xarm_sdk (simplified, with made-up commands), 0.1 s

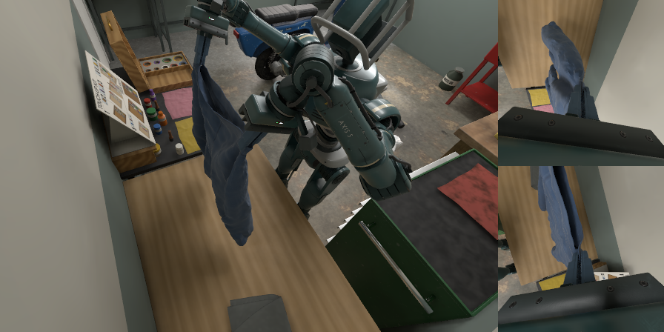R 514 -83 1420, 40 37 -84, 90 -1 43, 4. L 513 253 1418, 41 -21 -89, 91 0 42, 3. Base. Camera 673 569 1818, -29 -52 -80, -91 40 7
right.set_servo_cartesian([513.9, -83.2, 1420.0, 153.1, -19.9, 99.1])
right.set_gripper_position(29)
left.set_servo_cartesian([513.5, 252.6, 1417.6, 155.0, 10.7, 84.9])
left.set_gripper_position(26)
base.move(0.0, 0.0, 0.0)

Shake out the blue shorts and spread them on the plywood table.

right.set_servo_cartesian([513.6, -83.5, 1420.4, 153.1, -19.8, 99.1])
right.set_gripper_position(49)
left.set_servo_cartesian([513.1, 252.7, 1418.2, 154.9, 10.8, 84.9])
left.set_gripper_position(38)
base.move(-0.1, 0.0, 0.0)
